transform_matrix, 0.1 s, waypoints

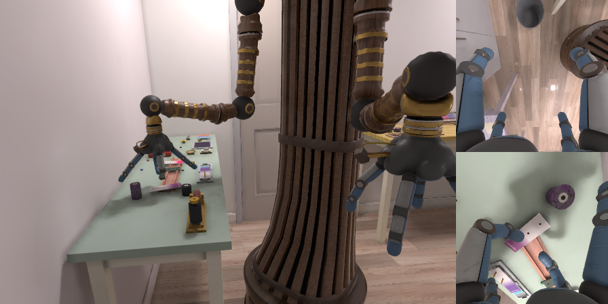R 525 -372 61, -1 0 -100, -42 -91 0, 48, tips 0 -34 163, 146 0 158, 0 34 163, -145 0 159. L 493 466 146, 0 0 -100, 0 -100 0, 195, tips 0 110 179, 110 0 179, 0 -110 179, -110 0 179. Base. Camera 1095 537 445, -70 -65 -27, -67 74 -4
right matrix: 0.906 -0.423 -0.009 0.525 -0.423 -0.906 0.003 -0.372 -0.009 0.001 -1.000 0.061; gripper: 0.048; thumb: 0.000 -0.034 0.163; index: 0.146 0.000 0.158; middle: 0.000 0.034 0.163; ring: -0.145 0.000 0.159
left matrix: 1.000 0.000 -0.002 0.493 0.000 -1.000 0.000 0.466 -0.002 0.000 -1.000 0.146; gripper: 0.195; thumb: 0.000 0.110 0.179; index: 0.110 0.000 0.179; middle: 0.000 -0.110 0.179; ring: -0.110 0.000 0.179
base: 0.000 0.000 0.000

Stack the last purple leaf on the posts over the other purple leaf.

right matrix: 0.878 -0.478 -0.001 0.536 -0.478 -0.878 0.002 -0.372 -0.002 -0.002 -1.000 0.040; index: 0.146 0.000 0.157; middle: 0.000 0.034 0.164; ring: -0.146 0.000 0.158
left matrix: 1.000 0.000 -0.001 0.492 0.000 -1.000 -0.001 0.465 -0.001 0.001 -1.000 0.147
